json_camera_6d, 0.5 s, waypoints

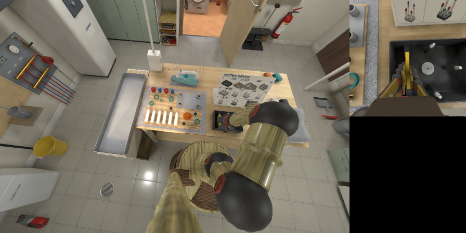R 391 32 1016, 7 3 100, 99 12 -7, 9. Base. Camera 994, 0 -39 -92
{"arm": {"position": [0.391, 0.032, 1.016], "rotation": [0.122, -0.992, 0.017, 0.990, 0.120, -0.070], "gripper": 0.009}, "base": [0.000, 0.000, 0.000]}

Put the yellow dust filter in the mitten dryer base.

{"arm": {"position": [0.391, 0.033, 1.019], "rotation": [0.122, -0.992, 0.017, 0.990, 0.121, -0.074], "gripper": 0.023}, "base": [0.000, 0.000, 0.000]}
